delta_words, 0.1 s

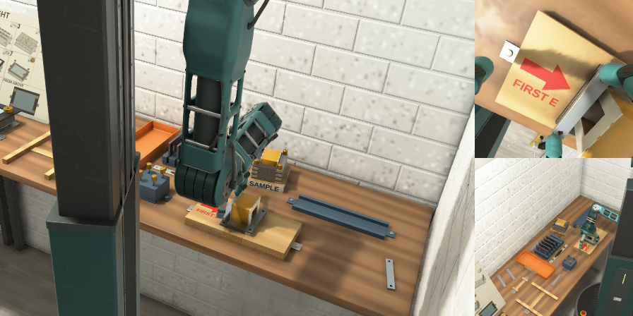R 24 729 1019, -5 100 2, 91 5 -42, 105, tips 0 -70 153, 49 28 153, -49 28 153. Base. Camera 794, 5 52 85, 100 -9 0

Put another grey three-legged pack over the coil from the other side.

R right 4 down 8 tipaway 1 tipleft 2 close 15t500501500i485492499m515492499 B500500500
